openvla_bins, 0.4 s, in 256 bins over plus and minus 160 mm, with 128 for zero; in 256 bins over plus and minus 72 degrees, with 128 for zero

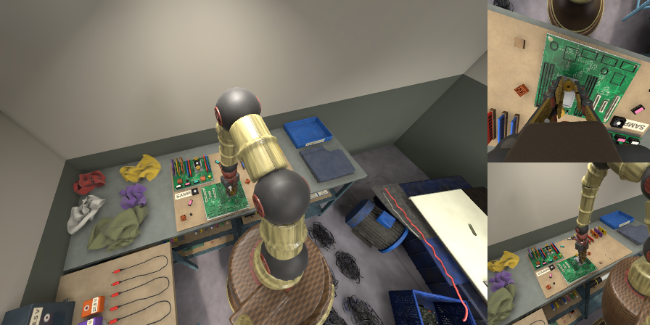R -70 171 1058, 0 59 81, -80 48 -35, 22. Base. Camera 1044, 0 -59 -81

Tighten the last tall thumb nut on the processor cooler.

128 128 128 128 128 129 64 128 128 128
